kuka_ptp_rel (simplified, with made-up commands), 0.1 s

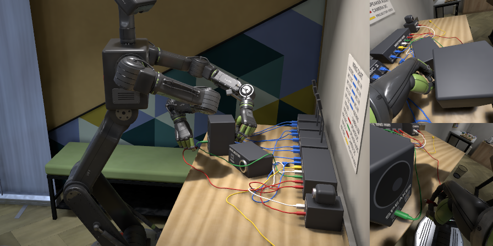R joints 68 -6 -117 103 -114 115 35, 291 -20 26, 33 -1 -95, 2 -100 1, 0, tips 18 35 106, 19 56 108, 7 45 63, -11 43 56, -22 42 51. L joints 72 21 -93 62 -56 57 139, 485 3 70, -40 -13 -91, -28 96 -1, 3, tips 15 -38 124, 23 -56 126, 6 -56 126, -10 -40 66, -22 -39 60. Torso joints 463. Base. Camera 169 -1741 794, 4 94 -35, 100 -5 0

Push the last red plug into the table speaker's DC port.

R: PTP_REL {A1 0.25, A2 -0.06, A3 0.28, A4 -0.05, A5 0.22, A6 0.12, A7 -0.19}
R: GRIP(0.0)
R: SET_thumb({thumb_x -0.4, thumb_y 2.2, thumb_z -1.3})
R: SET_index({index_x 1.0, index_y -1.5, index_z -1.0})
L: GRIP(2.7)
